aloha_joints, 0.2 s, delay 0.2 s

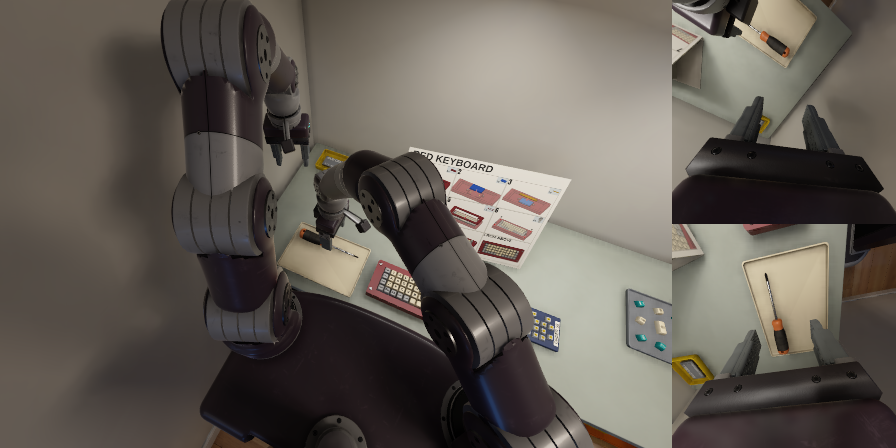R joints -52 59 6 78 0 37 -37, 356 195 1013, 0 -1 -100, -100 1 0, 70. L joints 22 23 13 100 0 44 0, 429 337 1175, 0 0 -100, -37 93 0, 56. Torso joints 892. Base. Head 24 60. Camera 3 30 1751, 45 20 -87, 41 -91 0
[0.378, 0.394, 0.232, 1.745, -0.001, 0.772, 0.007, 0.60, -0.914, 1.026, 0.106, 1.369, -0.003, 0.645, -0.641, 0.75, 0.892, 0.000, 0.000, 0.000, 0.420, 1.050]

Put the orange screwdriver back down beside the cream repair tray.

done
